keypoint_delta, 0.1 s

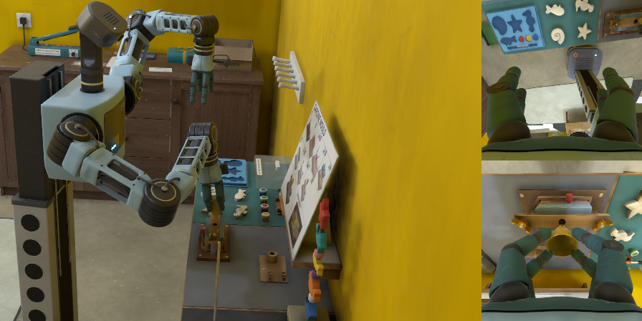R -18 875 1689, 21 98 0, -2 0 100, 28, tips 19 -22 130, 19 22 131, -19 22 131, -19 -22 130. L -85 640 1997, 0 100 0, -12 0 -99, 112, tips 19 66 131, 19 -66 131, -19 -66 131, -19 66 131. Base. Camera 1011, 3 40 92, 100 -6 0

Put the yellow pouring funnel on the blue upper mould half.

R501520499498501516499500486t500511497i500481493m500482494r500517494 L500500500 B500500500
